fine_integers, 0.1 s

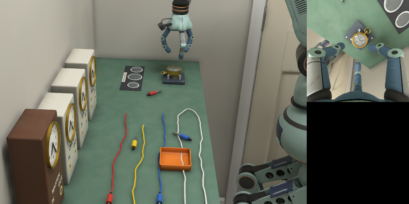R 447 22 116, -1 0 -100, 44 -90 0, 63, tips 0 -44 146, 32 19 143, -32 18 143. Base. Camera 138 1488 678, 23 -86 -46, -96 -28 3
44704,2182,11612,-30566,-7138,91,6264,0,-4405,14554,3198,1852,14300,-3202,1845,14299,0,0,0

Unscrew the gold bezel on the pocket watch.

45342,2015,10668,-31381,-1047,4,5525,0,-3981,14498,3190,1856,14246,-3194,1850,14245,-17,-8,1
